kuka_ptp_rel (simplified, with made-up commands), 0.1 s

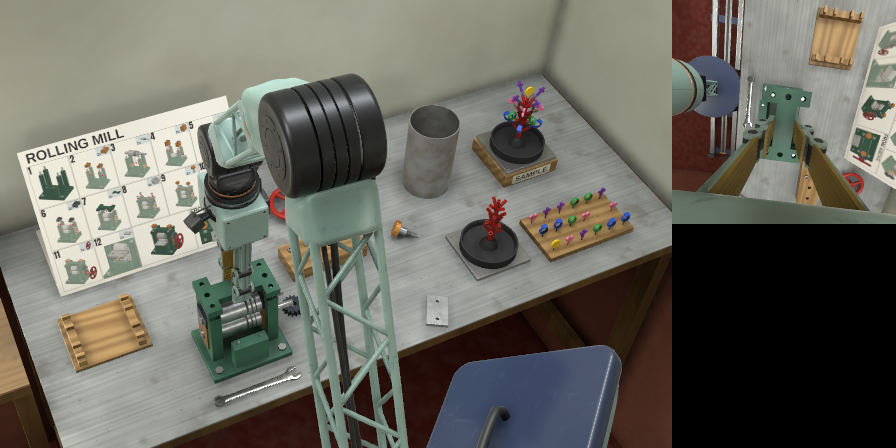R joints 95 19 120 0 41 -93, -23 -598 179, 0 0 -100, -3 -100 0, 35. Torso joints 33. Base. Camera 411 469 1611, -34 -58 -74, -88 47 4

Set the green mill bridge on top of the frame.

PTP_REL {A1 0.03, A2 0.25, A3 0.19, A4 0.00, A5 -0.45, A6 -0.03}
GRIP(25.8)
